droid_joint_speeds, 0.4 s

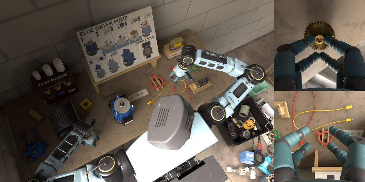R joints 110 84 -98 133 100 -97 -40, 342 -291 1023, 0 0 -100, 0 100 0, 35, tips 19 -25 131, 19 26 131, -19 25 131, -19 -25 131. L joints 65 81 -92 136 68 -75 98, 309 270 842, 0 0 -100, -77 -64 1, 13, tips 18 14 131, 19 -15 131, -19 -7 128, -19 6 128. Torso joints 697. Base. Camera -33 219 2009, 38 -25 -89, -48 -87 4

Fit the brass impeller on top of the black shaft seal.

[0.00, 0.00, 0.00, 0.00, 0.00, 0.00, 0.00, 0.69, 0.000, 0.000, 0.000, 0.000, 0.000, 0.000, 0.000, 0.000, 0.000, 0.000, 0.000, 0.000, 0.36, -0.17, 0.15, 0.14, 0.38, -0.36, 0.22, 1.00, 0.000, 0.000, 0.000, 0.000, 0.000, 0.000, 0.000, 0.000, 0.000, 0.000, 0.000, 0.000, 0.001, 0.000, 0.000, 0.000]
